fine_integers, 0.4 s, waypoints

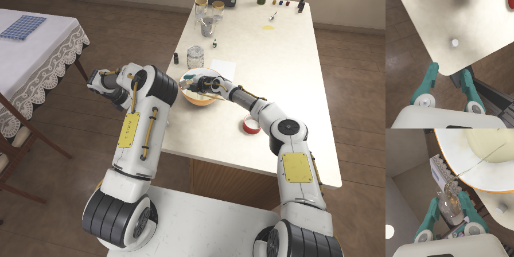R 652 170 172, 45 76 -47, -35 -34 -87, 33. L 480 345 155, 20 -42 -88, -61 -76 22, 42. Camera 14 16 818, 53 11 -84, 21 -98 0
65236,17034,17212,-19633,6687,-2495,3320,48019,34464,15454,26183,-8441,4698,4195

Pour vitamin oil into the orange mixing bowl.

65209,17019,17659,-19092,7097,-1624,0,48016,34466,15463,26181,-8442,4698,4195
